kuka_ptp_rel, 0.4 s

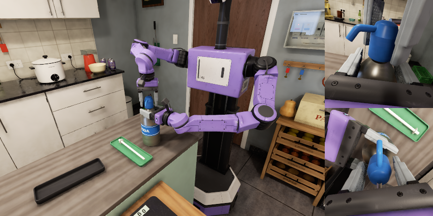R joints 113 38 74 96 -39 -105 -129, 511 -141 232, 0 0 -100, 62 -79 0, 60. L joints 58 20 106 79 142 43 -105, 511 -151 197, -5 -100 1, -100 5 0, 68. Torso joints 767. Base. Camera 1055 405 588, -68 -58 -45, -63 77 -3

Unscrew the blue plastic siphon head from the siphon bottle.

R: PTP_REL {A1 0.97, A2 -0.49, A3 0.07, A4 -1.05, A5 1.98, A6 -1.43, A7 -1.44}
L: PTP_REL {A1 -0.05, A2 -0.08, A3 0.05, A4 -0.12, A5 0.09, A6 0.16, A7 0.02}
L: GRIP(58.8)
